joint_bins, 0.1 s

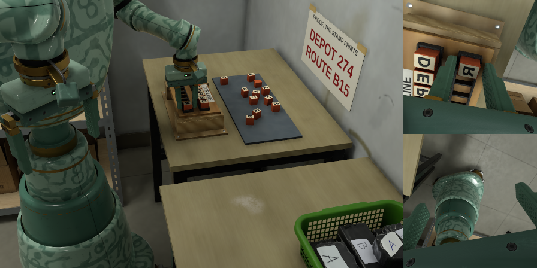R joints 102 46 -99 115 -118 103 -144, 411 -193 355, 0 0 -100, 0 -100 0, 110. L joints -35 21 10 130 58 -111 7, 180 340 85, 2 1 -100, -59 -81 -2, 34. Torso joints 429. Base. Camera 906 -446 760, -52 61 -59, 75 66 2

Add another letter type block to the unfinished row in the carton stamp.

128 128 128 128 128 128 128 255 128 129 131 134 136 119 134 79 128 128 128 128
